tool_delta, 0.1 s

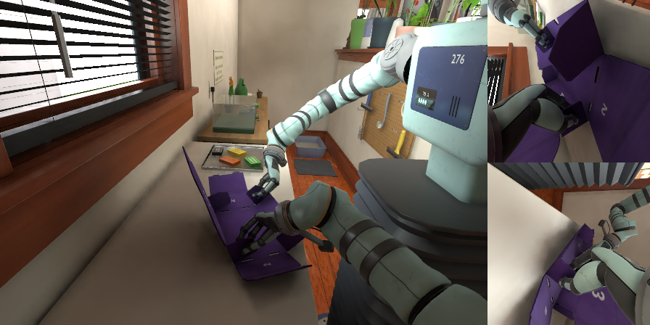R 46 382 655, -66 71 -23, 32 0 -95, 0, tips 13 35 104, 18 44 105, 4 44 105. L 11 386 436, -64 73 -24, 31 -4 -95, 0, tips 13 -35 104, 18 -44 105, 3 -43 105. Base. Camera 424, 1 40 92, 100 -2 0

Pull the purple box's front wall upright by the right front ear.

R502503497503511503500t505532480i498478488m500487493 L502501503502501503500t505468480i499522488m501513492 B500500500
